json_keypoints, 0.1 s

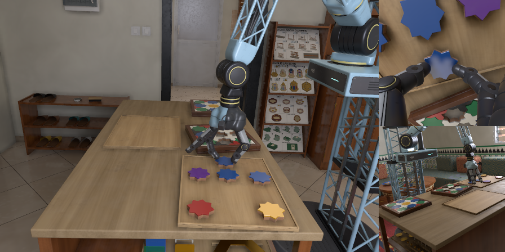R 558 288 41, 0 0 -100, 93 -37 0, 39, tips 0 -33 175, 30 120 161, 0 29 177, -30 115 165. Base. Camera 680 1173 466, 0 -94 -34, -100 -2 4
{"arm": {"points": [558.1, 287.5, 160.6, 530.4, 298.6, 40.7, 584.9, 276.8, 40.5], "thumb": [0.0, -32.9, 174.9], "index": [30.3, 120.1, 161.2], "middle": [0.0, 29.1, 177.2], "ring": [-30.3, 115.1, 165.1]}, "base": [0.0, 0.0, 0.000]}

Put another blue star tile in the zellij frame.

{"arm": {"points": [558.1, 287.6, 161.4, 538.9, 295.3, 41.4, 576.4, 280.3, 41.3], "thumb": [0.0, -27.9, 173.9], "index": [30.3, 119.1, 161.2], "middle": [0.0, 21.1, 175.2], "ring": [-30.3, 120.5, 160.2]}}
